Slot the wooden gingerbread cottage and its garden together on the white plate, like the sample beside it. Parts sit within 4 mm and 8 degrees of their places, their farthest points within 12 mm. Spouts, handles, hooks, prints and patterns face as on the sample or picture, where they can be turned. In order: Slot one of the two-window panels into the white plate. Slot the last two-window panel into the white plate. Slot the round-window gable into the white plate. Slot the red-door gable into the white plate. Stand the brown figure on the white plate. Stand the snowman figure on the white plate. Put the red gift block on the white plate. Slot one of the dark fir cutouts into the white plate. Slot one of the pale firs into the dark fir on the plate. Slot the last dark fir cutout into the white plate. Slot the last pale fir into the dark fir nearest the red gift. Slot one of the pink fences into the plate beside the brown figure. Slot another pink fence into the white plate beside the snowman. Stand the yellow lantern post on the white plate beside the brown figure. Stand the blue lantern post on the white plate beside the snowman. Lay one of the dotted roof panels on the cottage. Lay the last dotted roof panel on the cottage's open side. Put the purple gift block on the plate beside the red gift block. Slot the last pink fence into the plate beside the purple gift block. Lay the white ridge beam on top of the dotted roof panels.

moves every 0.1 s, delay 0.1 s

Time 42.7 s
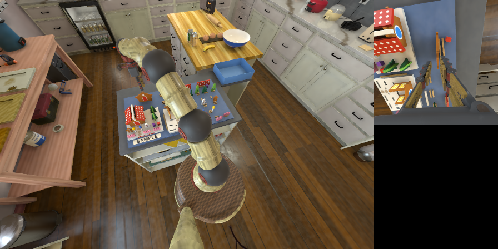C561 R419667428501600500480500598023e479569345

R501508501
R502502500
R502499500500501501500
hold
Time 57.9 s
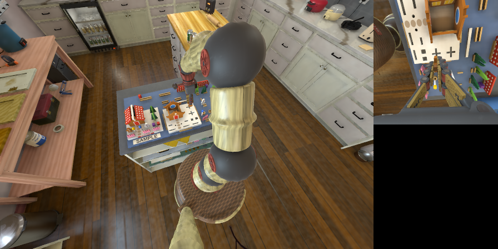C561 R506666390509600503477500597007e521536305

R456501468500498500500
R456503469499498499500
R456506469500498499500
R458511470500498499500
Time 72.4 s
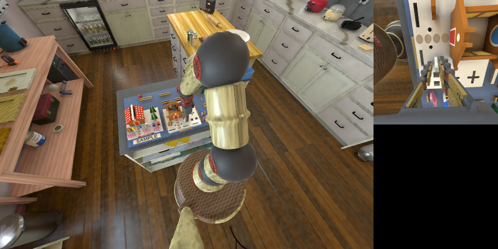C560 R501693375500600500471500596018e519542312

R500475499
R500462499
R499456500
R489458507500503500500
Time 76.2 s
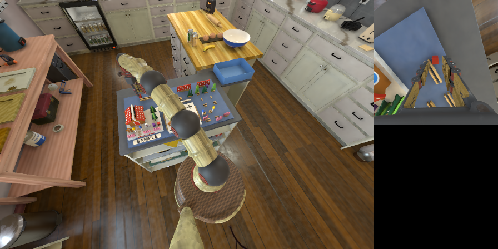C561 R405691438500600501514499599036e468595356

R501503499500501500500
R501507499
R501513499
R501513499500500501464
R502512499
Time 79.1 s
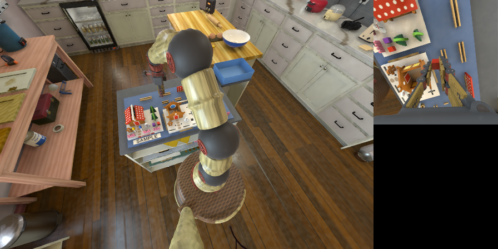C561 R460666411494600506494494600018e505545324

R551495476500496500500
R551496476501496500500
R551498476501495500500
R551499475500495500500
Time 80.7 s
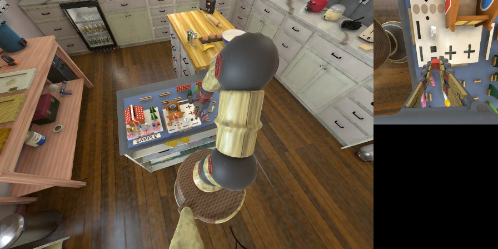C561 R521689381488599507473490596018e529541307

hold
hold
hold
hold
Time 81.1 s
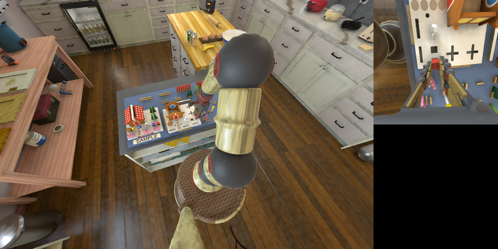C560 R521692381488599508473489596018e529542309

hold
R499499499
hold
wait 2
R500501498
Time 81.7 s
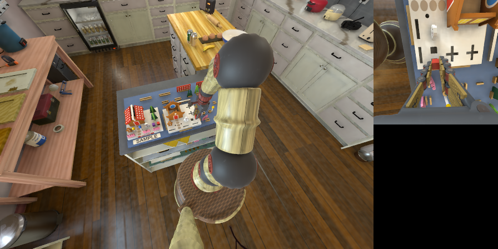C560 R521692381488599507473489596018e529542310

R500504498
R500505499
R501503499
R502500498
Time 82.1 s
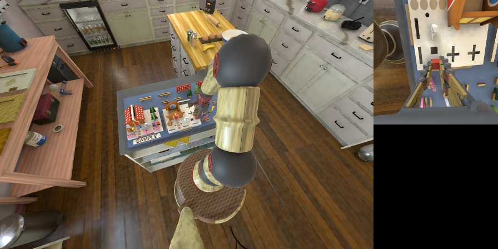C560 R521694381488599507473489596018e529542311

R503499497
R503499497
hold
R500501499498500496500
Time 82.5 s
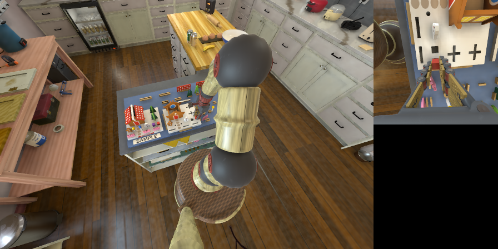C560 R521694380487599508473489596018e529543311

R498503500496500492500
R497506500495500491500
R496508501496500492500
R498508500498500495500
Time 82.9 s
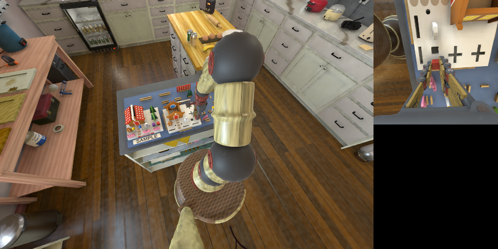C561 R521696381497600502472497596018e527543314

R499507500
hold
hold
R499502499500500500512
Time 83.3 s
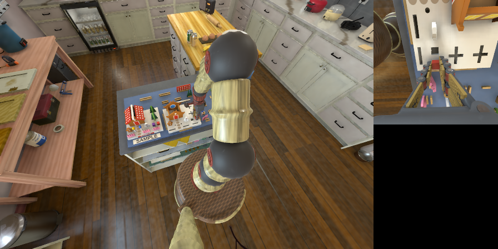C560 R520697382500600501472499596018e525544318

R499499499
hold
hold
R500498499
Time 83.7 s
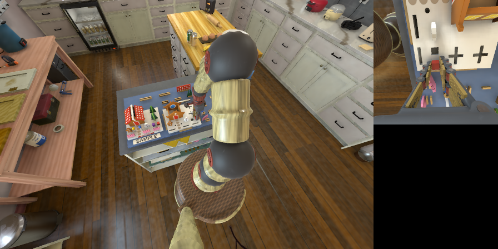C561 R520697381500600500472500596024e525544317

hold
hold
hold
hold
R500488499
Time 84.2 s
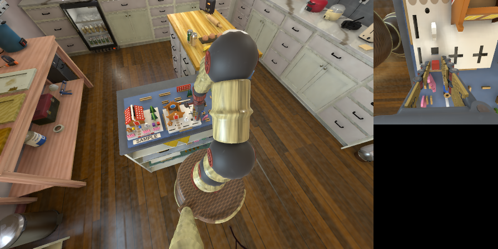C561 R520697381500600500472500596030e525544317

R500477501500500500492
R498468511
R495466524500499500500
R492470539500498500500
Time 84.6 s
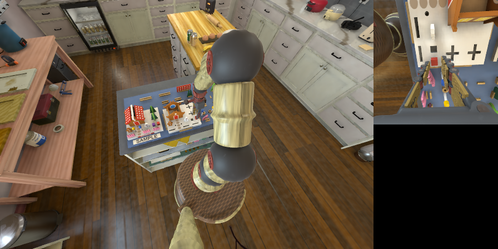C560 R520689383500600501472499596030e526541313

R490477548
R490483553500499500500
R490486553
R490489553501499500500
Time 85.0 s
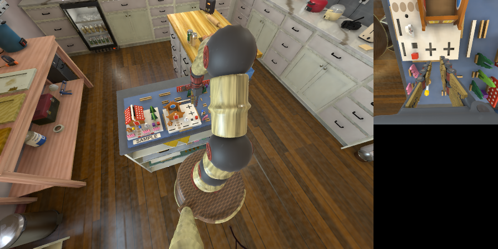C561 R516679402500600500470500595022e524543321

R490491553501498501500
R490493553
R490496552501499500500
R491500546501499500500
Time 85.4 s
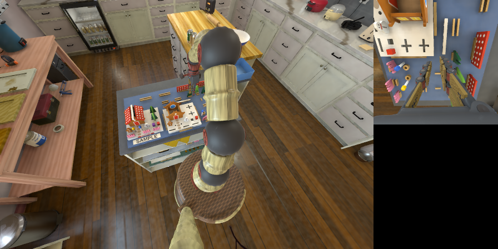C561 R512676425500600500468500595022e522550336

R492504536501498500500
R495508521
R498509508
R500506500
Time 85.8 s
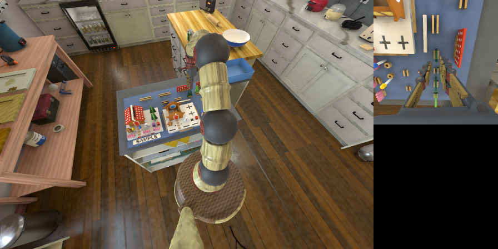C561 R510678440500600499466501594022e521559347

hold
hold
hold
hold
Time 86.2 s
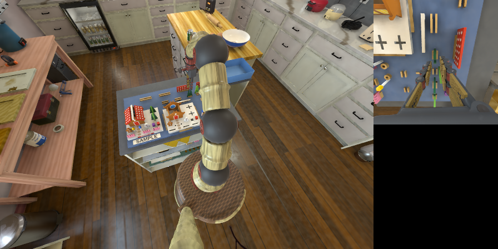C561 R510680441500600500466500594022e521560349

R499503498500501500500
R499507496500502500500
R499514496
R499518498
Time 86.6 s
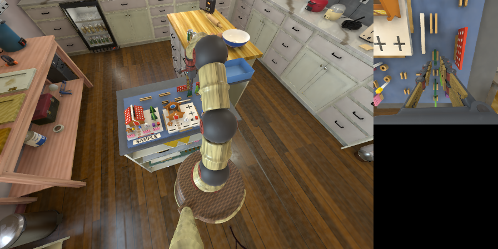C561 R509683441500600500468500595022e520561349

R500520499
R500517499500500500478
R500511498
R500506498
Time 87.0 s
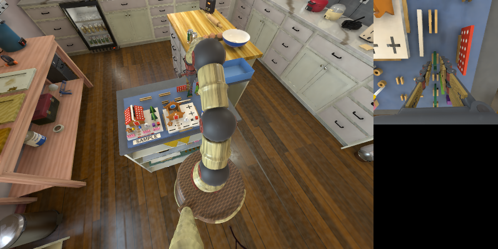C561 R509691441500600500468500595022e520564352

hold
R500499499
hold
hold
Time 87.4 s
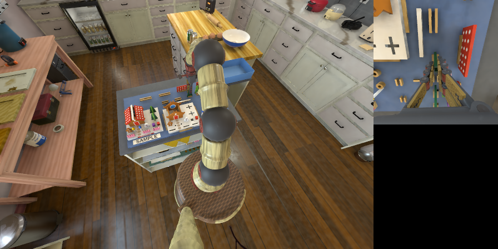C561 R509692441500600500468500595008e520565353

hold
hold
R500489499
R500480497501500500500
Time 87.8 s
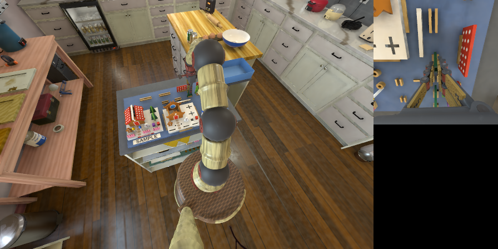C561 R509692441500600500468500595007e520565353

R499473487502500499500
R498472475501501498500
R497477461501501497500
R497483454501502497500
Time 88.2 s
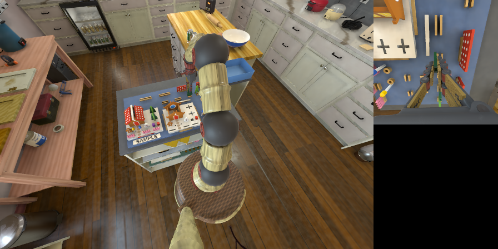C561 R509682434502600502469499595007e520558345

R496492450501502497500
R496497451501501497500
R497504457500501497500
R498508467500501498500
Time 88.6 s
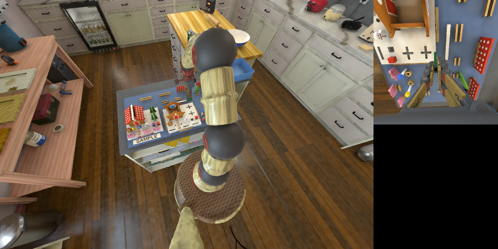C561 R507680415506600504470498595007e519548331

R499512481500501499500
R499512493
R500508498
hold
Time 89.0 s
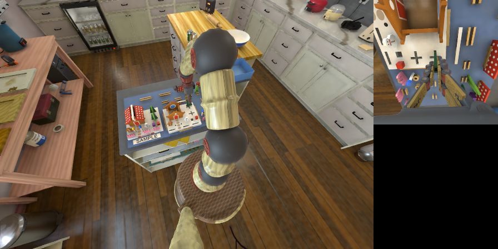C561 R506685408508600504471498596007e518547327

hold
hold
hold
R500501499
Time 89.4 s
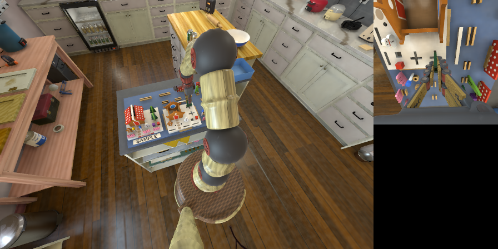C561 R506685408508600504471498596007e518547327

R500504499499500500500
R500505499
R499503499
R498501498
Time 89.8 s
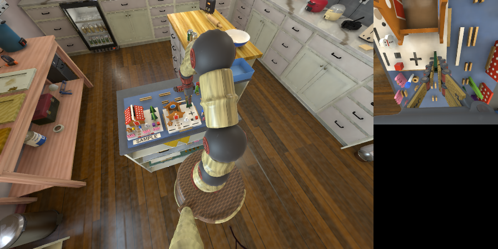C561 R506687408508600503471499596007e518548329

R498501498
R500502498499500502500
R502503499498500505500
R503506500498500507500
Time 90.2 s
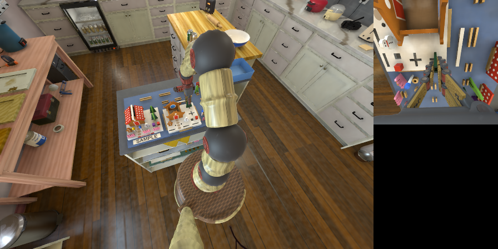C561 R506688408506600503471499596007e518549329

R503508500499500505500
R502508499500500503500
R501508499
hold
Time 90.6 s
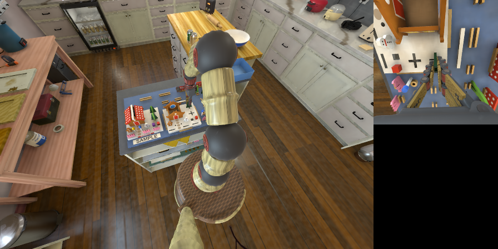C560 R507690409500600501471499596007e520550332

hold
R500502499500500500513
R500499499
hold
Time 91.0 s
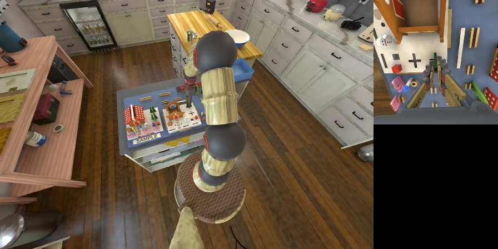C560 R507690409500600500471500596007e520550332

hold
hold
hold
R501497498
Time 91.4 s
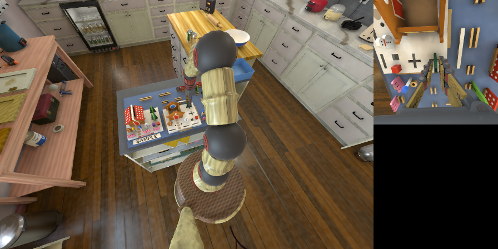C561 R507691409500600501471499596020e520550332

hold
hold
hold
R500488499
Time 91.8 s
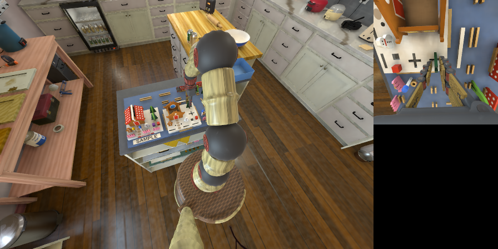C561 R507690408500600501471499596020e520550331

R500476499
R501466502
R503466507500499500503
R509470523500497500500
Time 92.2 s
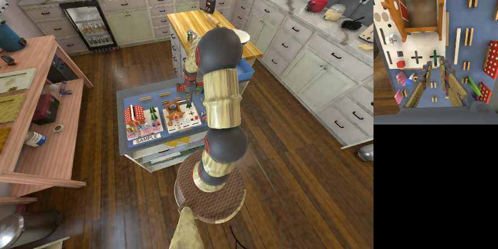C561 R508681409500600501471499596020e521547327

R516478538499496500500
R520486549499495500500
R521490552500495500500
R522494552501496499500
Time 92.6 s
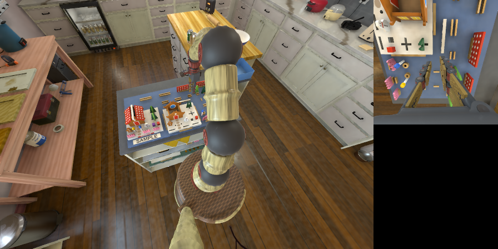C561 R514673426499600500465500594023e523549334

R521496549501496499500
R519501544501496500500
R515506537501496500500
R510511522501497499500
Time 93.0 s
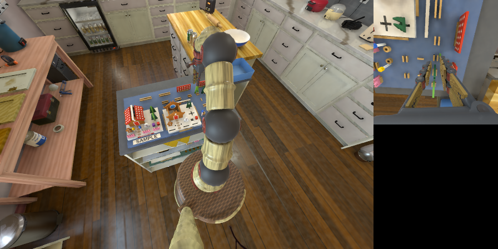C561 R523673446499600500460500592023e526558348

R504512509501498499500
R500507501
hold
hold
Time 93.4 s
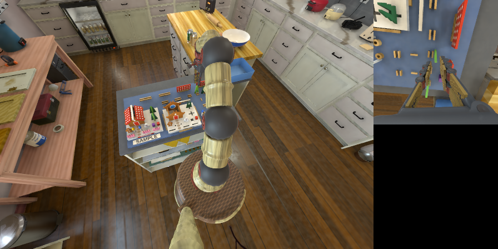C561 R525677450500600500457500591023e527564354

hold
R499503499
R499507499500499500500
R499511499
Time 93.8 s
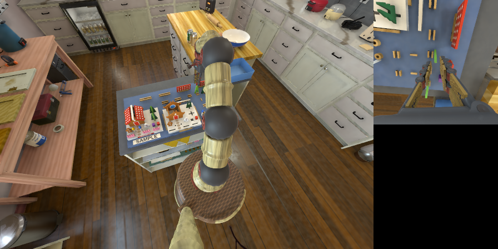C561 R525678451500600500457500590023e527564354

R500511498500500500477
R500509498
R500505498
hold
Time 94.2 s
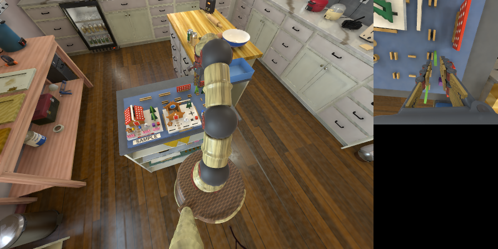C561 R525683451500600500457500590023e527566356

hold
hold
hold
hold
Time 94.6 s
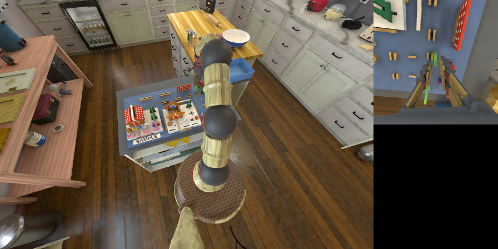C561 R525684451500600500457500590018e527567356

hold
hold
hold
hold
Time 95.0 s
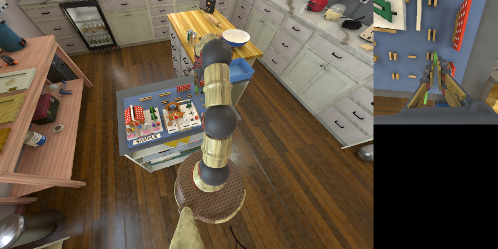C561 R525684451500600500457500590007e527567356

hold
hold
hold
R500488498
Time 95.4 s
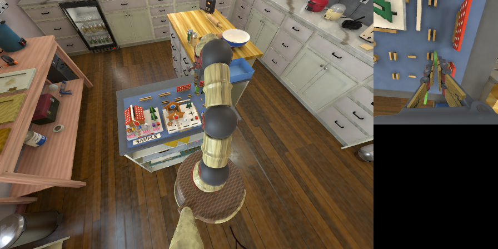C561 R525684451500600500457500590007e527567356

R499478497500498500500
R498469493501492500500
R496469488500485500500
R494471484500482500500
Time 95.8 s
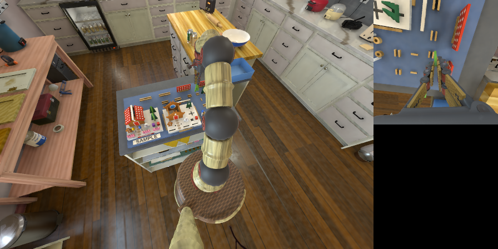C561 R524675449500600501450499587007e527563353

R492476481499481500500
R492481479499481500500
R492482478500481500500
R491484476500481500500
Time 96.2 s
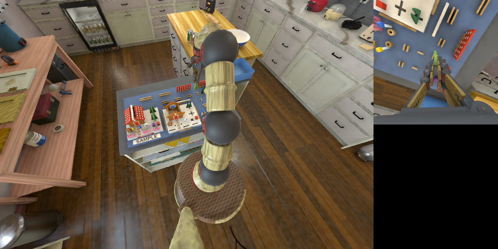C561 R521666442500600500428500570007e526556345

R490485475500481500500
R490487475499481500500
R491488476499481500500
R491490476500481500500
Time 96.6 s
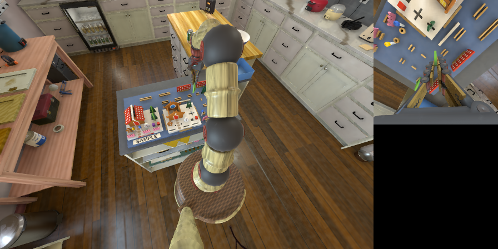C561 R517661432500600500412500547007e524549337

R490491475500482500500
R490492474500482500500
R490492475499481500500
R491493476499481500500
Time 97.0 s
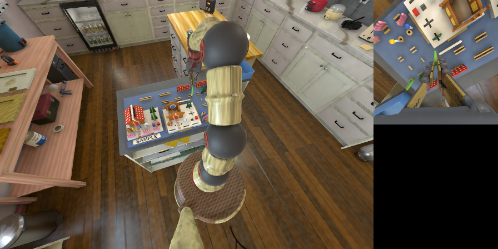C561 R513658422500600501402500522007e523544328

R491495477499481500500
R491497478500481501500
R492498479500481501500
R493500482500482500500
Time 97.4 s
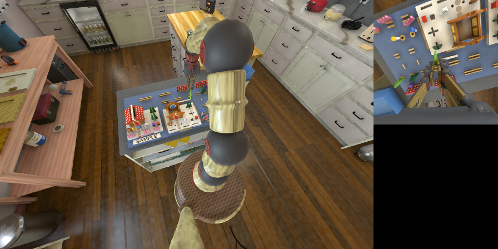C561 R509656414499600501400499493007e523541321

R494504485499483500500
R496508491499488500500
R499510496500493500500
R501507498
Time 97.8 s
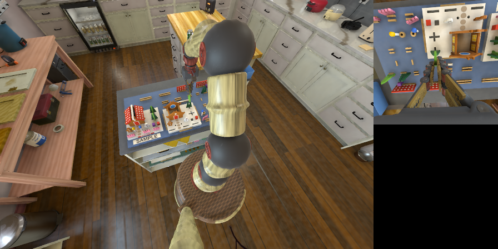C561 R507659409499600500404499473007e522540318

R501502498
hold
hold
R500499498
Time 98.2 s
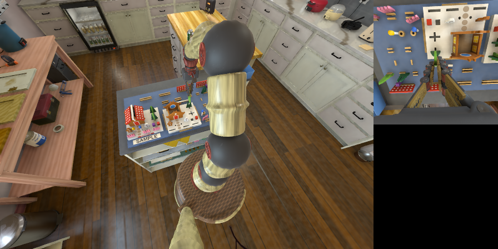C561 R507661409499600500404499471007e522540318

R500501498
R500503499
R500504499
R500506499
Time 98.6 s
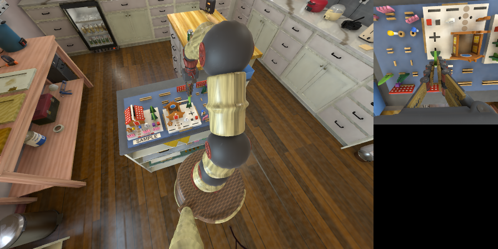C561 R507662409499600500404499471007e522540319

R500507498
R500508498
R500508498
R500506499
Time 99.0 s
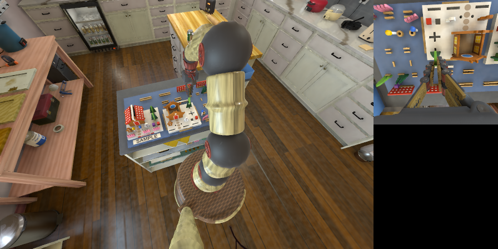C560 R507665409499600500404499472007e522541320

hold
hold
hold
R501504498
R501508498
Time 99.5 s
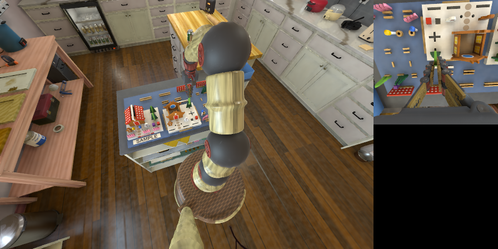C561 R507666409499600500404499471007e522542321

R501513498
R500515498
R500514498
R500511498
